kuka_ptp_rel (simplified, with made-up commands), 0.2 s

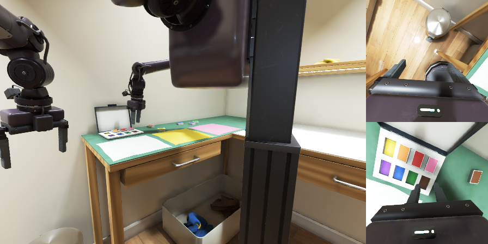R joints 88 43 -101 86 -72 -7 126, 562 -237 871, 15 -1 -99, 11 -99 3, 36. L joints 62 67 -72 116 -80 -20 135, 434 280 872, 18 0 -98, 0 -100 0, 110. Torso joints 724. Base. Camera -92 490 1031, 43 -89 -17, -90 -44 0

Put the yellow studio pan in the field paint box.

R: PTP_REL {A1 0.97, A2 8.76, A3 -2.09, A4 8.80, A5 4.12, A6 -0.25, A7 -8.82}
L: PTP_REL {A1 -0.17, A2 -0.03, A3 -0.10, A4 -0.13, A5 0.25, A6 -0.14, A7 -0.16}
SET_torso({t1 1.5})
